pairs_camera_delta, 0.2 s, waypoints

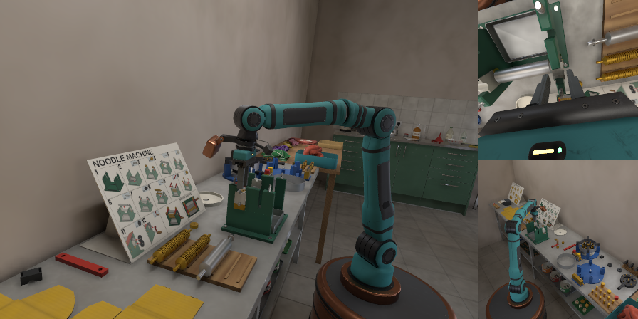R 11 83 943, -9 97 21, -34 17 -92, 33. Base. Camera 455, 8 -97 -21

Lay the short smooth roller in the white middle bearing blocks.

position x=-6 y=-45 z=-30 rotation rx=+0.8 ry=-9.1 rz=-2.1 | base forward=+1 left=+0 turn_left=+0.0
